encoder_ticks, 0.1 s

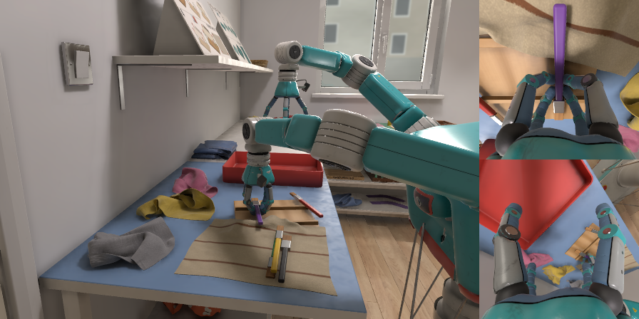R joints 142 68 -108 82 127 -98 -53, 505 -284 229, 0 0 -100, 0 100 0, 126, tips 0 -73 123, 72 0 123, 0 72 123, -72 0 123. L joints 117 21 -93 58 -67 83 115, 562 -3 24, 0 1 -100, 54 84 1, 16, tips 0 15 122, 14 0 122, 0 -15 122, -14 0 123. Torso joints 197. Base. Camera 464 826 371, 17 -95 -24, -98 -18 0
3660,2819,821,2975,3496,932,1445,126,0,-73,123,72,0,123,0,72,123,-72,0,123,3381,2288,995,2704,1287,2997,3361,16,0,15,122,14,0,122,0,-15,122,-14,0,123,197,0,0,2048

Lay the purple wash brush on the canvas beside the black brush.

3660,2819,821,2975,3496,932,1445,126,0,-73,123,72,0,123,0,72,123,-72,0,123,3387,2288,999,2698,1291,3006,3358,1,0,8,118,4,0,117,0,-2,116,-2,0,117,197,0,0,2048
